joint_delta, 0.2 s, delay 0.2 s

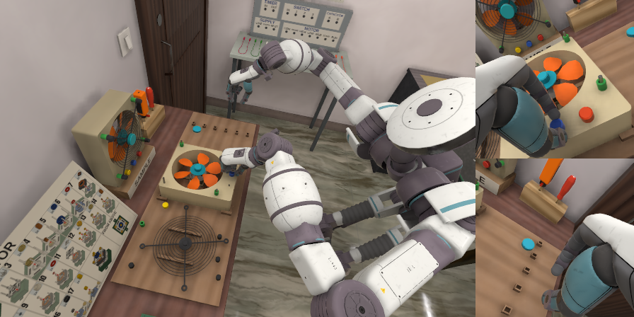R joints 153 88 -94 123 73 -87 53, 620 -490 1016, -1 -1 -100, 94 -35 0, 13, tips 22 34 153, 23 82 154, 9 54 93. L joints 130 25 -84 113 62 -76 73, 693 -143 940, -2 -13 -99, -94 35 -3, 6, tips 23 -39 153, 24 -75 155, 9 -56 79. Torso joints 267. Base. Camera 860 443 1697, -20 -64 -74, -98 17 11

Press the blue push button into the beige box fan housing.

R500500500500500500500501t500500500i500500500m500500501 L497500499501496501501494t502489497i502511497m500500500
